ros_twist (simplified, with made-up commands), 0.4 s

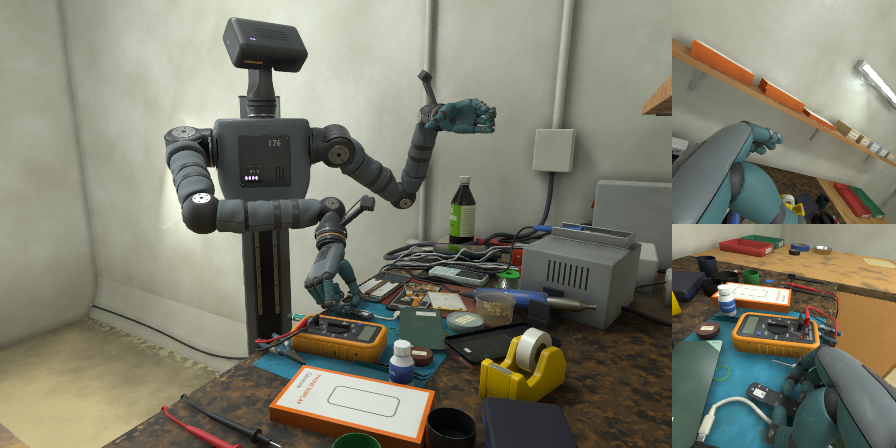R 453 129 10, 36 36 -86, 70 -71 0, 8, tips 18 29 108, 18 58 110, 7 45 64, -10 41 58, -22 41 52. L 323 388 355, 79 -56 -24, -61 -76 -23, 96, tips 15 12 123, 21 -106 124, 4 -106 125, -13 -107 122, -28 -104 102. Camera 1174 -46 342, -96 20 -22, 20 98 -1

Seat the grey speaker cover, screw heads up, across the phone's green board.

right_twist: {linear: {x: -0.058, y: 0.024, z: 0.042}, angular: {x: 0.00, y: 0.00, z: 0.00}}
right_gripper: {position: 0.000}
right_thumb: {thumb_x: 0.000, thumb_y: 0.000, thumb_z: 0.000}
right_index: {index_x: 0.000, index_y: 0.000, index_z: 0.000}
right_middle: {middle_x: 0.000, middle_y: 0.000, middle_z: 0.000}
right_ring: {ring_x: 0.000, ring_y: 0.000, ring_z: 0.000}
right_little: {little_x: 0.000, little_y: 0.000, little_z: 0.000}
left_twist: {linear: {x: -0.002, y: 0.000, z: 0.000}, angular: {x: 0.00, y: 0.00, z: 0.00}}
left_gripper: {position: 0.096}
left_thumb: {thumb_x: 0.000, thumb_y: 0.000, thumb_z: 0.000}
left_index: {index_x: 0.000, index_y: 0.000, index_z: 0.000}
left_middle: {middle_x: 0.000, middle_y: 0.000, middle_z: 0.000}
left_ring: {ring_x: 0.000, ring_y: 0.000, ring_z: 0.000}
left_little: {little_x: 0.000, little_y: 0.000, little_z: 0.000}
